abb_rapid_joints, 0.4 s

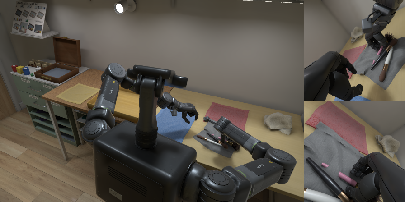R joints 83 30 -89 87 35 -69 78, 637 -136 770, 10 -2 -99, 98 -17 10, 30, tips 15 24 124, 21 69 125, 4 70 125, -12 70 121, -28 72 109. L joints 120 31 -136 97 1 -5 111, 597 60 853, 23 -25 -94, -65 68 -34, 16, tips 15 -25 124, 15 -69 125, 6 -43 74, -10 -40 66, -22 -39 59. Torso joints 200. Base. Camera -337 -272 1602, 71 46 -54, 54 -84 -1
T_ROB_R: MoveAbsJ [83.2,30.3,-89.4,87.1,35.1,-69.4,78.4], vmax, fine, tool0;
T_ROB_R: g_MoveTo 29.7;
T_ROB_R: Set_thumb [15.0,24.5,124.5];
T_ROB_R: Set_index [20.8,68.9,125.3];
T_ROB_R: Set_middle [4.2,69.5,125.1];
T_ROB_R: Set_ring [-12.2,69.6,121.5];
T_ROB_R: Set_little [-28.0,72.4,109.1];
T_ROB_L: MoveAbsJ [120.2,30.6,-136.1,96.7,1.2,-5.4,110.7], vmax, fine, tool0;
T_ROB_L: g_MoveTo 16.1;
T_ROB_L: Set_thumb [15.2,-25.2,124.4];
T_ROB_L: Set_index [15.0,-69.1,125.2];
T_ROB_L: Set_middle [6.0,-43.4,73.7];
T_ROB_L: Set_ring [-10.1,-40.3,65.6];
T_ROB_L: Set_little [-21.6,-38.9,59.1];
Set_torso [199.7];
Set_base [0.0,0.0,0.0];

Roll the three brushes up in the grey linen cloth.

T_ROB_R: MoveAbsJ [82.7,30.2,-89.5,86.8,34.7,-69.1,78.7], vmax, fine, tool0;
T_ROB_R: g_MoveTo 29.8;
T_ROB_R: Set_thumb [15.1,23.9,124.5];
T_ROB_R: Set_index [20.8,69.1,125.3];
T_ROB_R: Set_middle [4.3,69.6,125.1];
T_ROB_R: Set_little [-27.9,72.2,109.1];
T_ROB_L: MoveAbsJ [120.1,30.6,-136.1,96.6,1.2,-5.3,110.7], vmax, fine, tool0;
T_ROB_L: g_MoveTo 15.8;
T_ROB_L: Set_thumb [15.2,-25.3,124.3];
T_ROB_L: Set_index [15.0,-69.1,125.1];
T_ROB_L: Set_middle [5.8,-43.6,74.0];
T_ROB_L: Set_ring [-10.2,-40.2,65.6];
T_ROB_L: Set_little [-21.0,-39.1,59.2];
